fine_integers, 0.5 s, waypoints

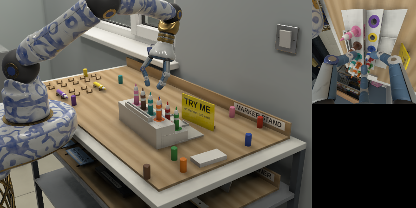R 479 -129 162, -36 -11 -93, 79 -57 -23, 37, tips 0 -27 146, 22 13 146, -22 14 147. Base. Camera -270 -1221 612, 53 77 -37, 82 -57 -2
47878,-12858,16206,-26622,-14184,5720,3710,0,-2734,14645,2250,1325,14625,-2237,1364,14657,0,0,0

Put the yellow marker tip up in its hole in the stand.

48276,4222,18380,-22960,-18505,95,3755,0,-2762,14639,2244,1351,14659,-2277,1373,14670,-7,-9,0
